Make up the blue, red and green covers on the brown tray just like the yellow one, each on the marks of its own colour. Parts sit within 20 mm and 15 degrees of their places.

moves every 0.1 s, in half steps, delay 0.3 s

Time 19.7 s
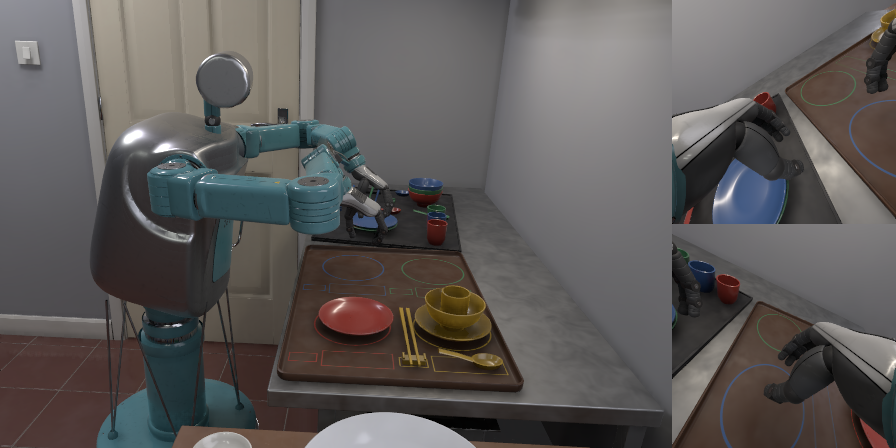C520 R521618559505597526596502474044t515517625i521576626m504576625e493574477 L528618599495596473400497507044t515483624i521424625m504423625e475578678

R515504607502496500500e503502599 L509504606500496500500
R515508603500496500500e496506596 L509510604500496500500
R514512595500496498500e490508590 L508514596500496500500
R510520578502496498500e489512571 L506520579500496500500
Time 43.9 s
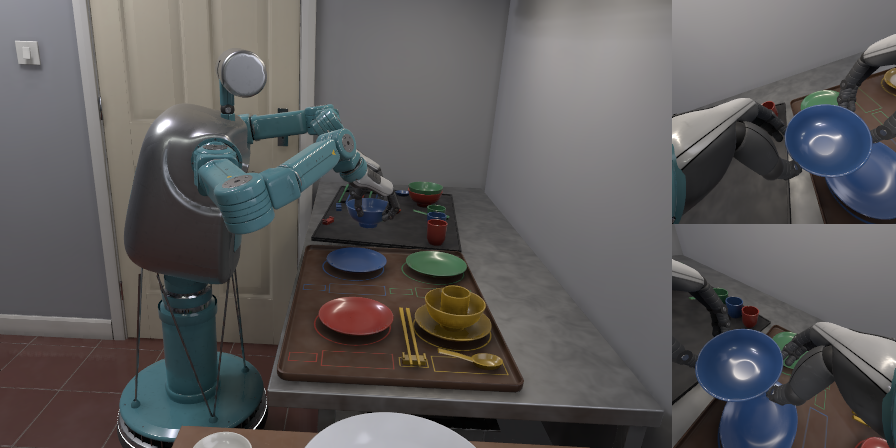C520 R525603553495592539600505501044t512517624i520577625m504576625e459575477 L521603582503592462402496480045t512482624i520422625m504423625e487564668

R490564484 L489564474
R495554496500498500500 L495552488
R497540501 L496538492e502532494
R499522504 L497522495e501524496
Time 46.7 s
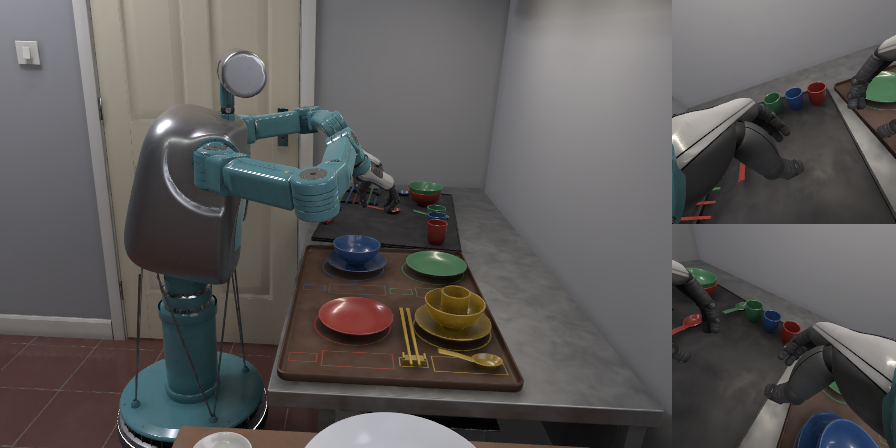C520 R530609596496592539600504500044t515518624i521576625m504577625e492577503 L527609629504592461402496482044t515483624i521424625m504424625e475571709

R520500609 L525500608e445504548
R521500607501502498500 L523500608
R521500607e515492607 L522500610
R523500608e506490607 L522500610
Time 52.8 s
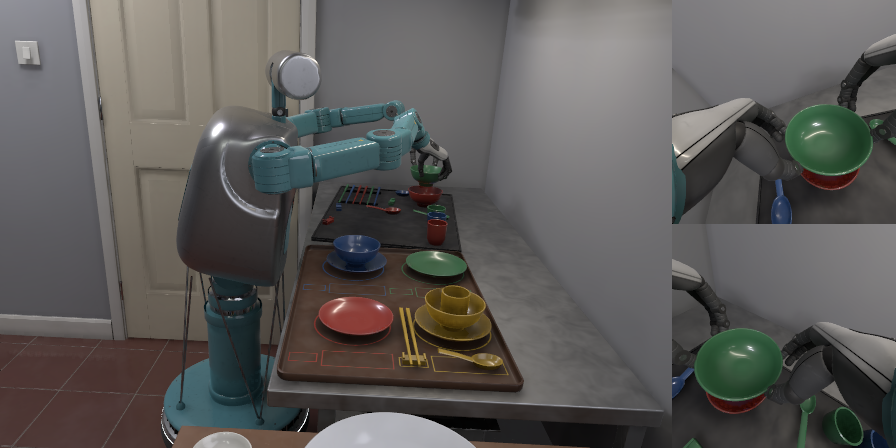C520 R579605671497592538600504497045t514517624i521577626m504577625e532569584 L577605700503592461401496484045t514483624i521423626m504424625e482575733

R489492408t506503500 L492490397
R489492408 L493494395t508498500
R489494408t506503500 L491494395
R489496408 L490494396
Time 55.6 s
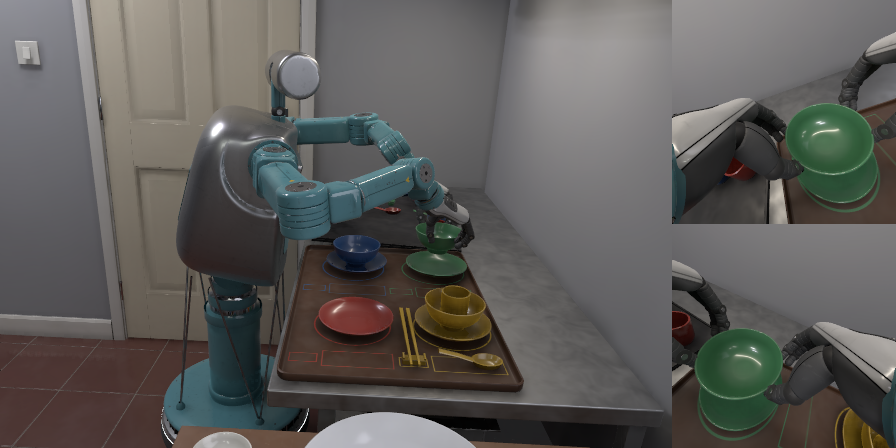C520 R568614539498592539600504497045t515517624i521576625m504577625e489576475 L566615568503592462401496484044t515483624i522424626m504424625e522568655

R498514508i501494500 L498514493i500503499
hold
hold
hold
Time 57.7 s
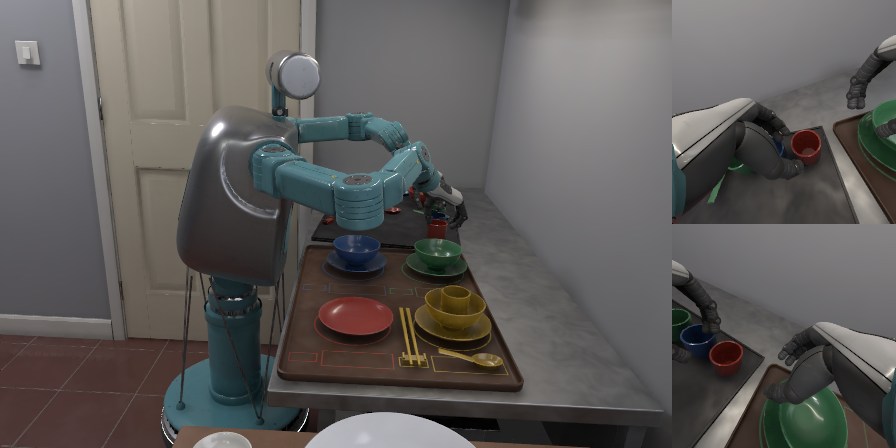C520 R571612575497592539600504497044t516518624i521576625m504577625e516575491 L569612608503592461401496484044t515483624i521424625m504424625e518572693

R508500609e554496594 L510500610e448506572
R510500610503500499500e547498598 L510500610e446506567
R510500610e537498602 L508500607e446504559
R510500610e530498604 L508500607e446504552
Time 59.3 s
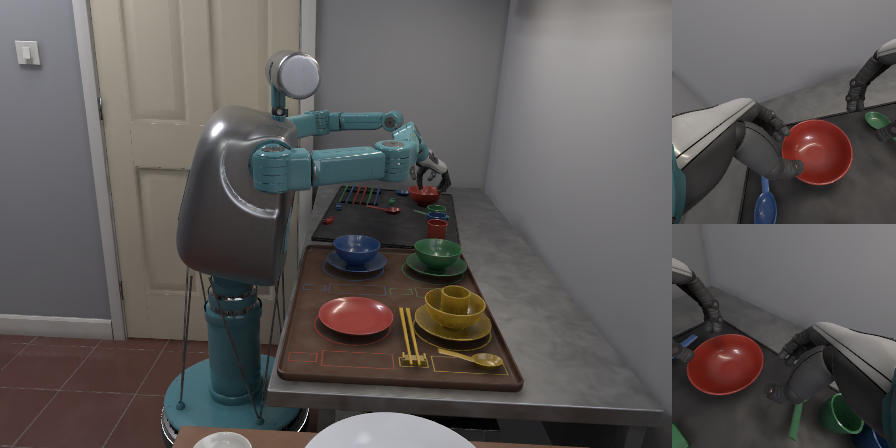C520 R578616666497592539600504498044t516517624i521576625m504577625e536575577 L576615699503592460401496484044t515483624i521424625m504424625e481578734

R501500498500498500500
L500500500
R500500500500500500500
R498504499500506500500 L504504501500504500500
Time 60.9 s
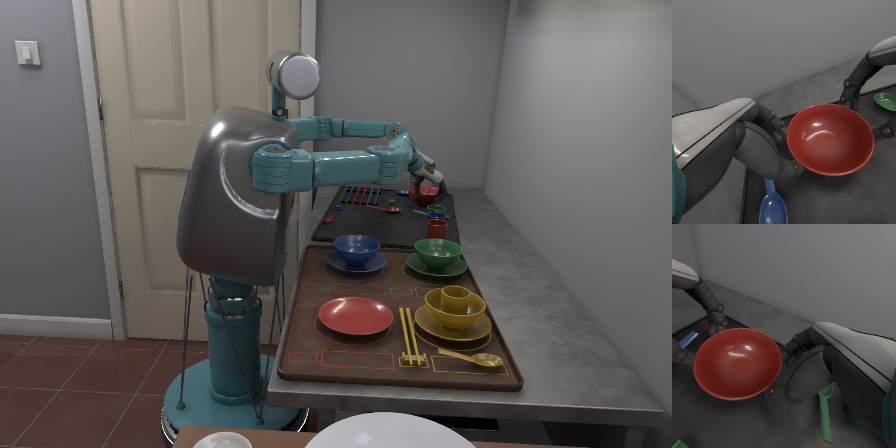C520 R578624672501592539599504489044t514517624i521576625m504577625e532580585 L578624701499592461400496492044t514483624i521424625m504424625e483582733

R496500505t503500501i501500501 Lt503500500
Rt503501500 Lt502499500
Rm500499500
R496498505t502502500i500499500 L500498492
R498494506 L500494492
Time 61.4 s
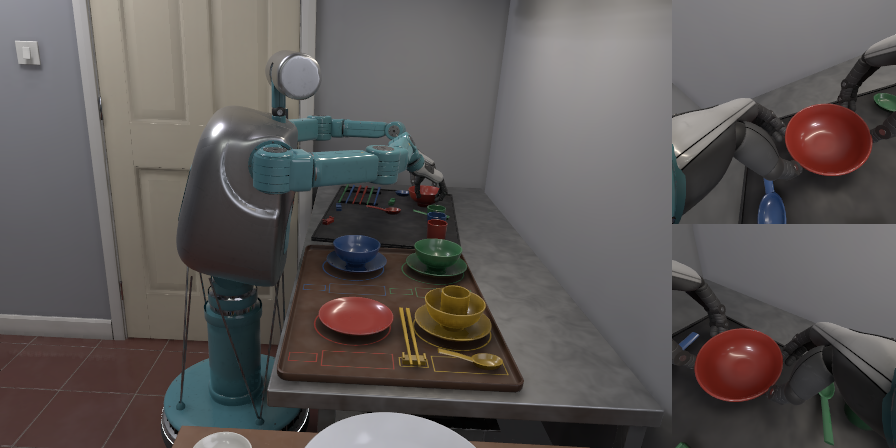C520 R578624672501592539599504488044t513517624i521577625m504577625e531580586 L578624701499592461400496491044t513482624i520423625m504424625e483582733

R498488506 L500490494
R496484505 L500486494
R496468505 L500468494498502499500
R499438504e497462503 L500436494
R496414505e494448505 L500412494
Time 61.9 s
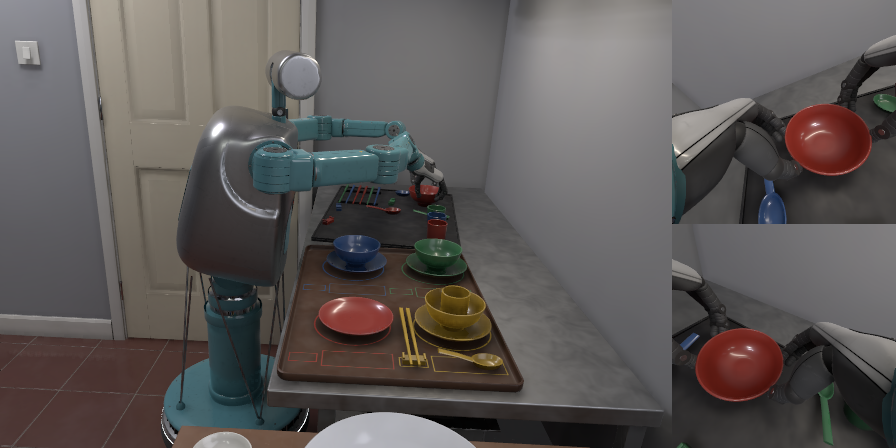C520 R579623672501592539599504488043t512518624i520577626m504576625e531579586 L578623701499592461400496491044t513482624i520423625m504424625e483581733

R497404503 L500404494
R496426505 L500426494
R498462506 L500462494
hold
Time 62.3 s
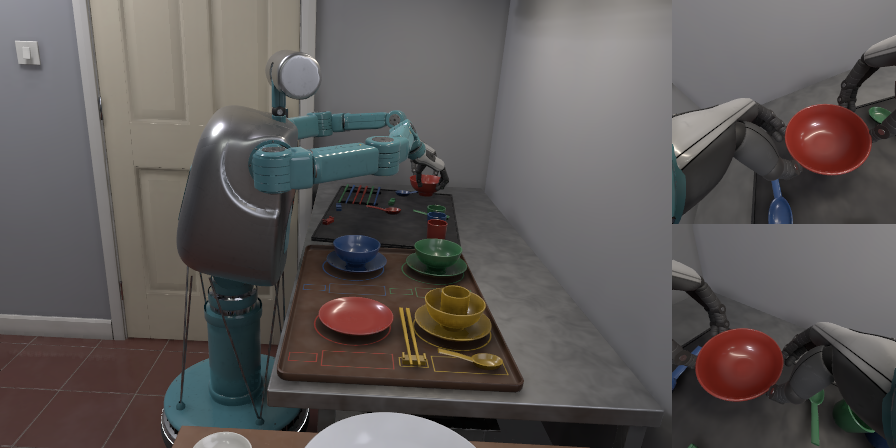C520 R578612672501592539599504488043t512518624i520577626m504576625e531572586 L578612701499592461400496492043t513482624i520423625m504424625e484577733

hold
R497498503 B499499499
B494494490
B485484475
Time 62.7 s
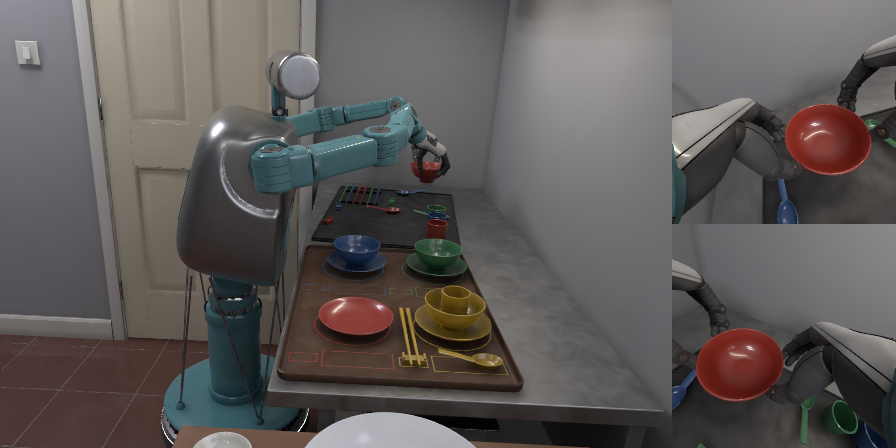C520 R578603672501592539599504488043t512518624i520578626m504576625e530568587 L578602701499592461400496492043t513482624i520423625m504424625e485574732

B475473459
B467465446
B462461439
B462461439
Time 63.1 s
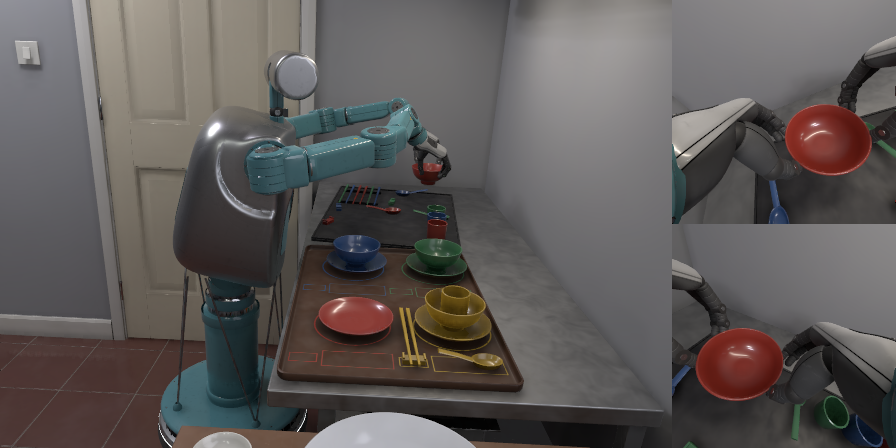C520 R578603664502592538599504485043t512518624i520578626m504576625e527568580 L579603693498592460400495495043t513482624i520423625m504424625e487574726

B466464444
B472471455
B482481470
B493493487
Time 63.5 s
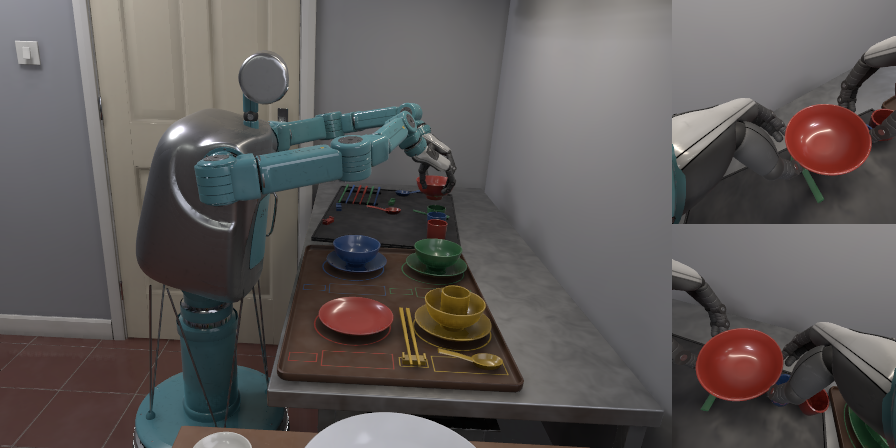C520 R573602617509592538594504467043t512518624i520578626m504576625e507568544 L579602645491592462401496513043t513482624i520423625m504424625e495574695

hold
hold
hold
hold
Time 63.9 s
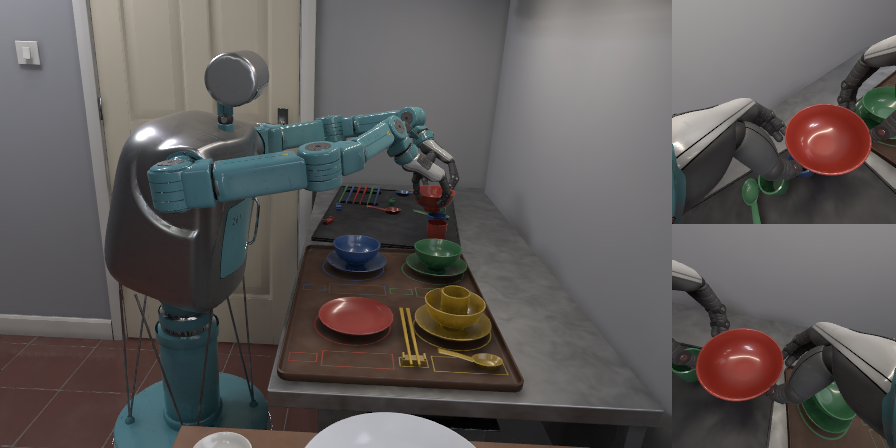C520 R566602591513592537591504458043t512518624i520578626m504576625e494568526 L575602619487592463403496523043t513482624i520423625m504424625e496574677

hold
hold
R488498480e506490462 L486498470
R476498452e511482426 L473498442
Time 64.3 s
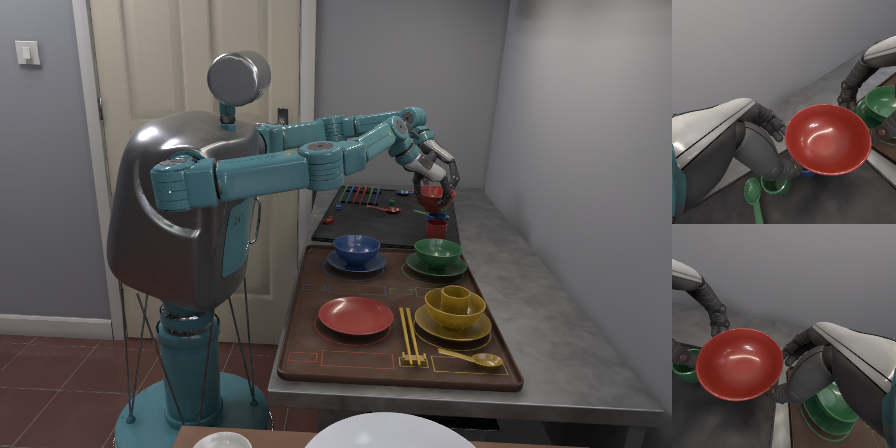C520 R567603593513592537591504458043t512518624i520578626m504576625e494568527 L576602620487592463403496523043t513482624i520423625m504424625e496574678

R465498428e509484398 L463498416
R459498418e505500392 L459498406
R457500412 L455500402
R455498410 L453498400
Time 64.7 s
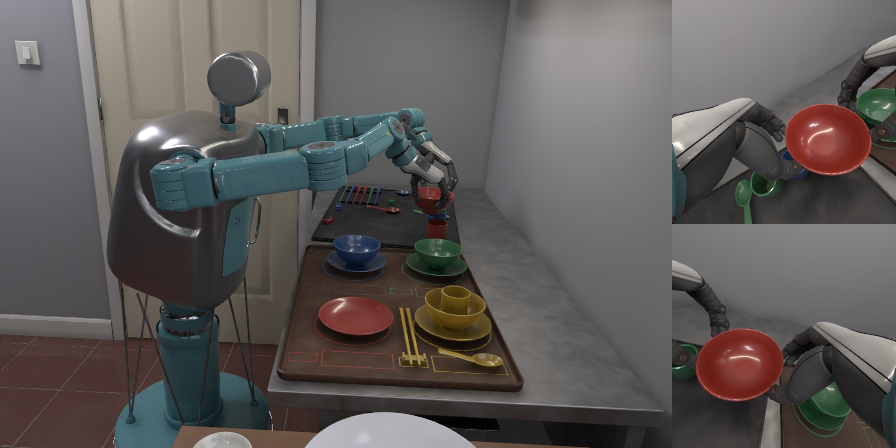C520 R564602586513592537591504458043t512518624i520578626m504576625e496566519 L572602613487592463403496523043t513482624i520423625m504424625e496574678

R455500410 L453498400
R455500412 L453498400
R457498412e469500406 L455500402
R457498410e461498408 L453500402e529486452
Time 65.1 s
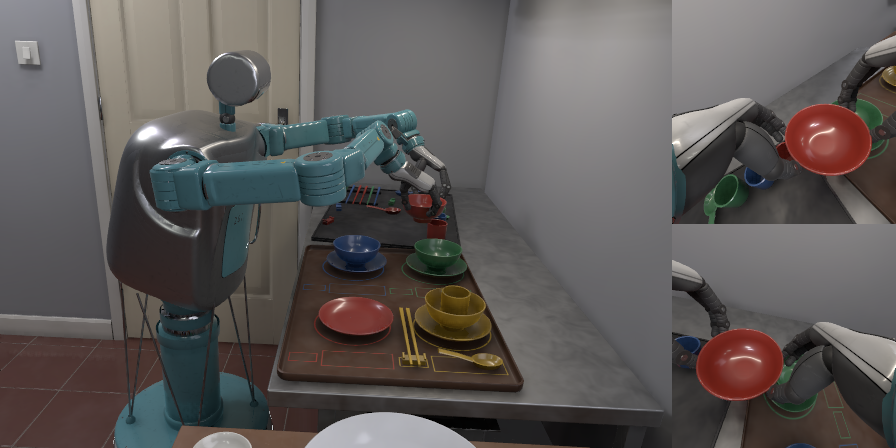C520 R555602567513592537591503458043t512518624i520578626m504576625e495567496 L563602594487592463403496523044t513482624i520423625m504424625e500573674

R455498410e455500412 L453498400
R455498410 L453496400
R455498410 L453498402
R457500412 L453500402
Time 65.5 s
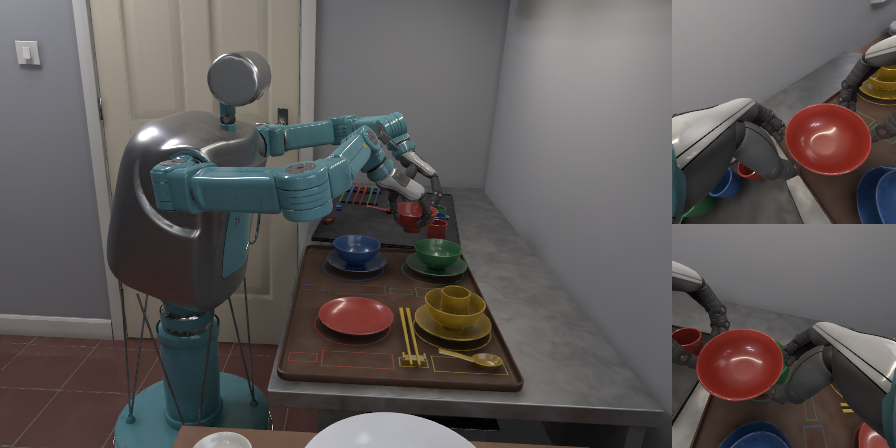C520 R546603547513592537591504458043t512518624i520578626m504576625e489567475 L555603575487592463403496523043t513482624i520423625m504424625e505571665

R457500412 L453500400
R455500410e423504431 L453498400e521486418
R455500410500498502500e417502435 L453498402e515484416
R457498412e413506441 L453498402e511488412
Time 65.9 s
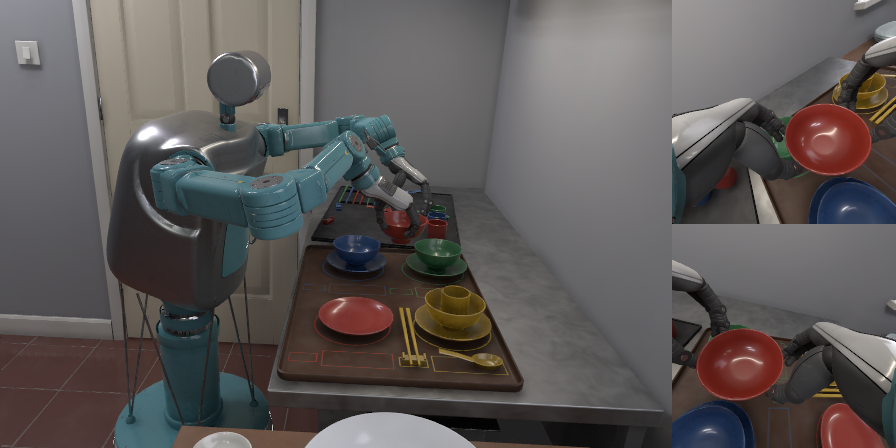C520 R537602528513592537591504458043t512518624i520578626m504576625e477569458 L545602555487592463403496523044t513482624i520423625m504424625e511569652

R457500412e407508447 L455500402e505490410
R455502410 L453502402e501494408
R455504410 L453504402e495496406
R457508412 L453508402e489498406
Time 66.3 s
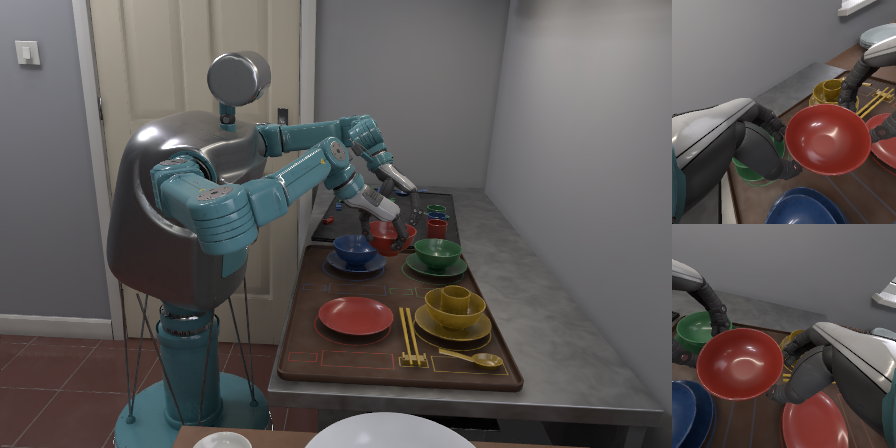C520 R527602508512592537591504458043t512518624i520578626m504576625e459571443 L536602536487592463403496523044t513482624i520423625m504424625e515567635

R457514414 L455514404e483502406
R457522414 L455522406e479508408
R459536420 L455534410e475516414
R463548428 L461548418e473524420
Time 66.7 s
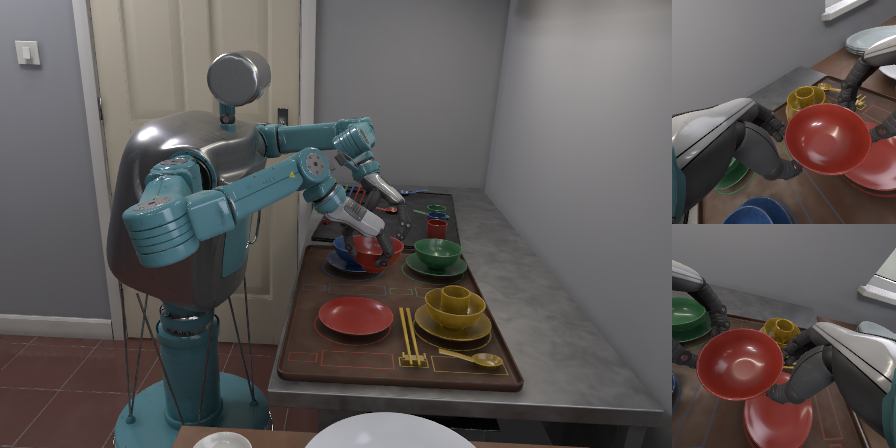C520 R518604489512592537591504458043t512518624i520578626m504576625e438573435 L528604516487592463403495523044t513482624i520423625m504424625e514565615

R473560452 L471558442e481534448
R486566474 L482566466e490536470
R496558494 L492558484
R498542502 L496542492
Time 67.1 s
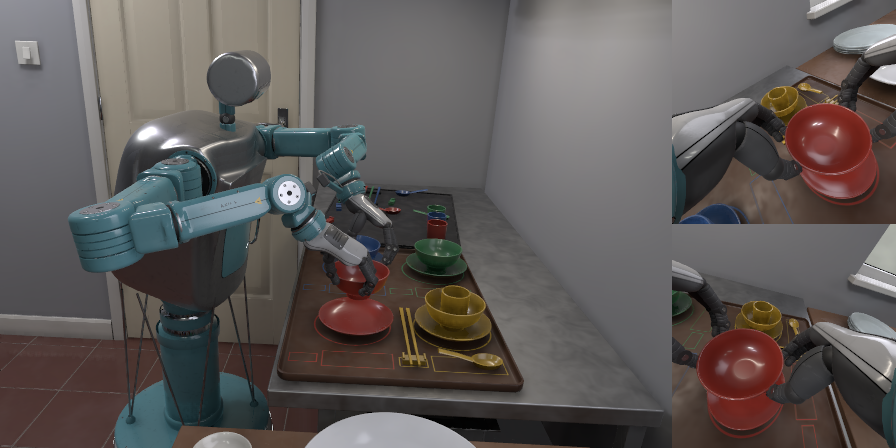C520 R510612472512592537591504458043t512518624i520578626m504576625e418575433 L520612499487592464403496523044t513482624i520423625m504424625e509568598

R498524504 L496522494
hold
hold
R500500506
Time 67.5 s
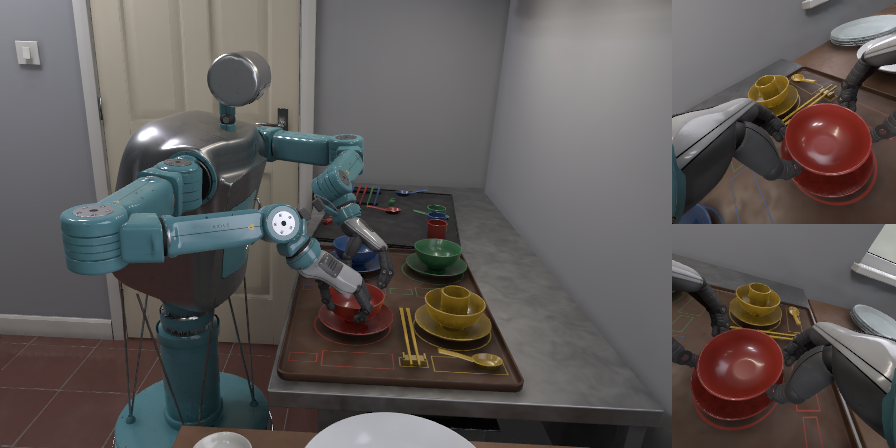C520 R509623470512592537591505459043t512518624i520578626m504576625e413577433 L518623497487592463403496523044t513482624i520423625m504424625e508575594

hold
R500500504 L498500500
R498500498t503499500i501499500m500501500 L500500506t502501500i501500500m500499500
R496500492500500500500t503498500i501500500m500502500 L502500510t502502500i500499500m500498500
R494500488t502497500m500503500 L504500512t501503500i500499500
R496484490m500502500 L506484516500498500500
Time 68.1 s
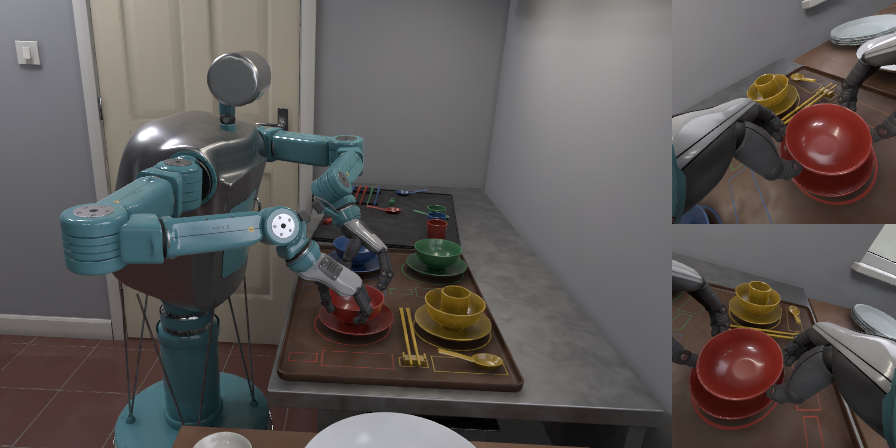C520 R509623469512592537591504459043t513518624i520578626m504576625e413577433 L518623497487592463403496523044t514482624i521423625m504424625e508576594

R498458494496500502500 L504460520500496500500
R492430496492500502500 L508450542502490500500t500502500i500498500m500498500e510464530
R484410494488502504500 L515462574504482500500e517466552
R468408486484504506500 L519478600506478500500e521474570
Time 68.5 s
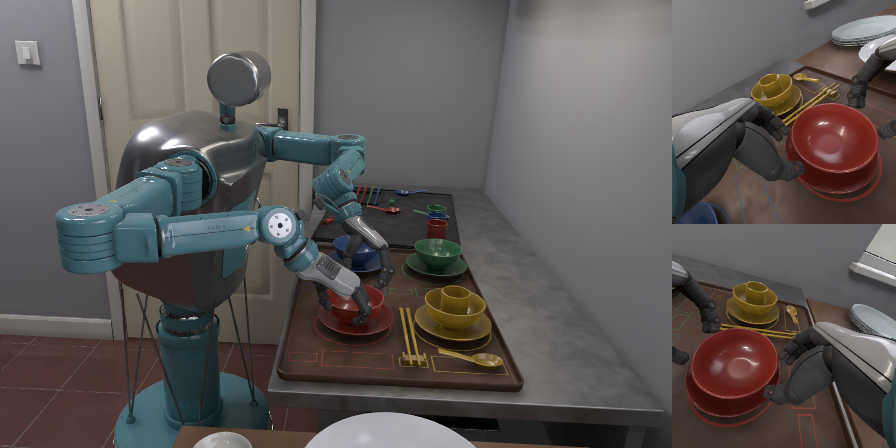C520 R508619467512593536591504458047t515516624i521578626m504578625e412576434 L519620501488592462403496522048t515485624i521422625m504422625e510574597

R452416479482504506500 L521488610506476500500e519480576
R436430469482502506500 L521494610506474500500
R422442461482502508500 L521496610508476500500
R416458457482502508500 L521498610508476500500
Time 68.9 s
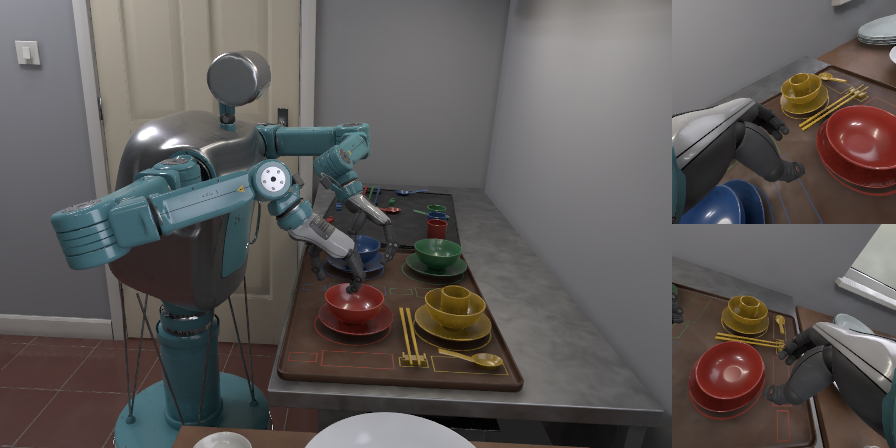C520 R503603465510596527590503456048t515515624i521578626m504578625e412575434 L523614516493593464401496509051t515486624i521420625m504420625e512569607

R412470455482504508500e440514517 L521500610508476500500e503490580
R411480453482504508500e436520521 L521502610508474500500e497486576
R412488455484502508500e434520525 L523502610508474502500e493490578
R422492459486502508500e438518527 L523500610506476502500e487494580
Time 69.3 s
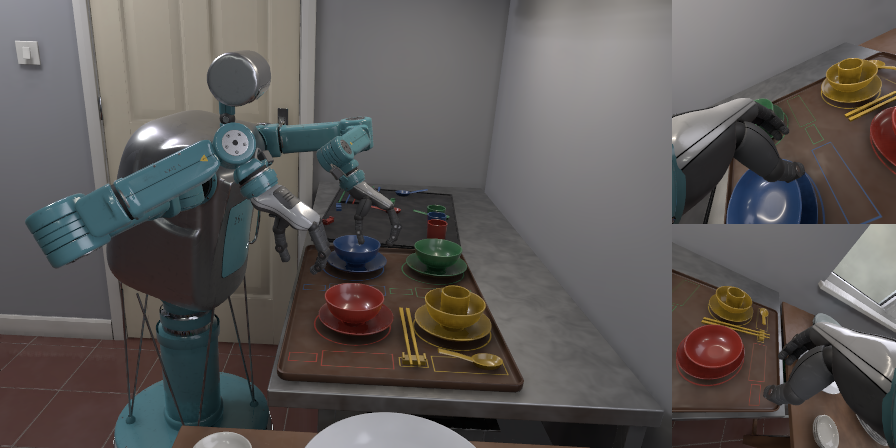C520 R487592456506599514589501454048t515515624i521578626m504578625e402575435 L527613540499594467400496491051t515486624i521420625m504420625e515567624

R436496467488502506500e448516525 L521500610506476502500
R458500478490502504500e466510518 L521500610508476502500
R480500490e486506508 L521500608508476502500
L523500608506476502500
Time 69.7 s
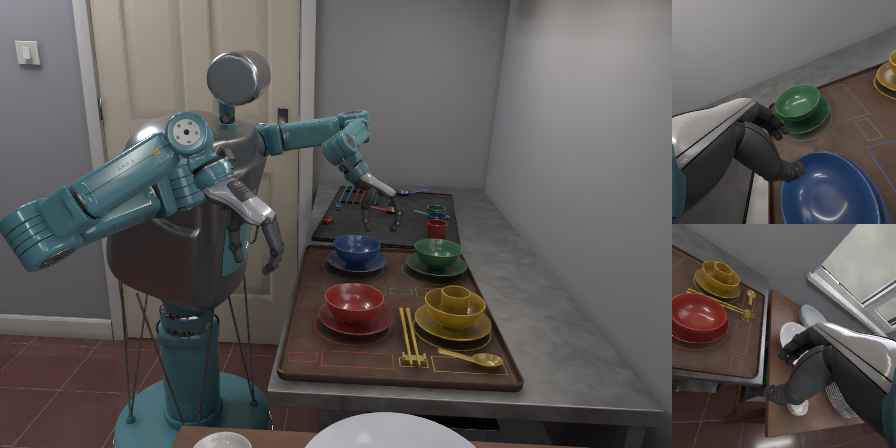C520 R469589447501600503588500452048t515515624i521578626m504578625e388579440 L532613563504596471404496473051t515486624i521420625m504420625e514565641

L523500608506474502500
L523500608506474502500
L521500608508476502500e459502570
L521500610506476502500e455500564
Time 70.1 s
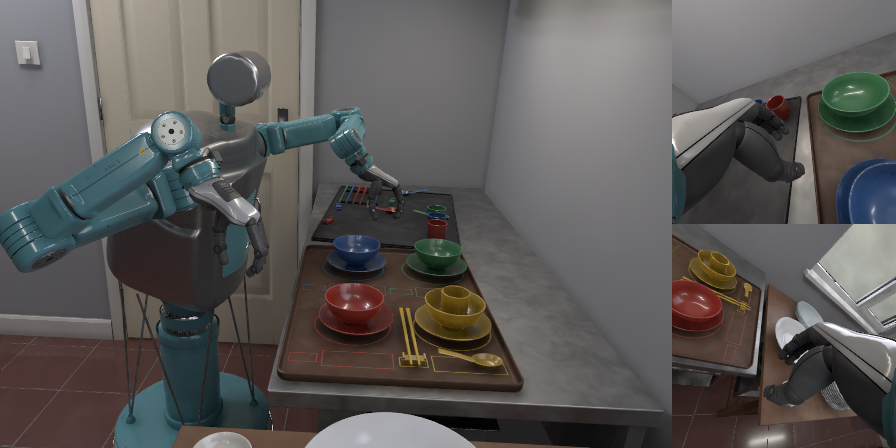C520 R465589445500600500588500452048t515515624i521578626m504578625e384581443 L537613587508597476410497456051t515486624i521420625m504420625e508565658

L523500610506476504500e455506558
L523500608506476504500e455508554
L523500608506476504500e455508548
L521500608506476502500e454508544
